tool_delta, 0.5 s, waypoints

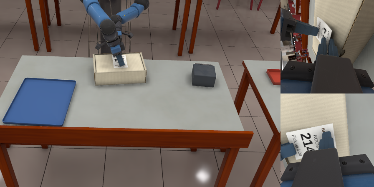R -53 944 1412, 33 95 -2, 15 -7 -99, 0. L -76 944 1506, 13 46 -88, -7 89 46, 8. Base. Camera 1045, 3 63 78, 100 -5 0

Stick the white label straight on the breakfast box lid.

R499497501499500500500 L498502470499499500517 B500500500
